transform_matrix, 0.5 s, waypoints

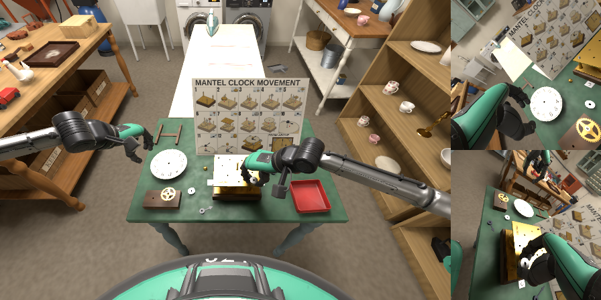R 366 -87 968, 1 -1 -100, 56 83 0, 16, tips 16 29 125, 24 59 125, 6 62 125, -10 40 59, -21 40 53. L 426 252 1032, 1 1 -100, -97 25 0, 36, tips 15 -21 124, 23 -72 125, 6 -72 125, -10 -40 66, -22 -40 60. Base. Head 0 52. Camera 76 0 1489, 62 0 -78, 0 -100 0
right matrix: -0.830 0.557 0.006 0.366 0.557 0.830 -0.008 -0.087 -0.009 -0.003 -1.000 0.968; gripper: 0.016; thumb: 0.016 0.029 0.125; index: 0.024 0.059 0.125; middle: 0.006 0.062 0.125; ring: -0.010 0.040 0.059; little: -0.021 0.040 0.053
left matrix: -0.250 -0.968 0.006 0.426 -0.968 0.250 0.008 0.252 -0.010 -0.004 -1.000 1.032; gripper: 0.036; thumb: 0.015 -0.021 0.124; index: 0.023 -0.072 0.125; middle: 0.006 -0.072 0.125; ring: -0.010 -0.040 0.066; little: -0.022 -0.040 0.060
base: 0.000 0.000 0.000
head: 0.001 0.899

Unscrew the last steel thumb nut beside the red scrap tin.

right matrix: -0.912 -0.410 0.009 0.368 -0.410 0.912 -0.001 -0.087 -0.008 -0.004 -1.000 0.969; gripper: 0.002; thumb: 0.016 0.044 0.120; index: 0.023 0.053 0.123; middle: 0.006 0.055 0.123; ring: -0.010 0.042 0.056; little: -0.021 0.041 0.051
left matrix: -0.250 -0.968 0.005 0.426 -0.968 0.250 0.008 0.253 -0.009 -0.003 -1.000 1.032
base: 0.000 0.000 0.001
head: 0.000 0.898
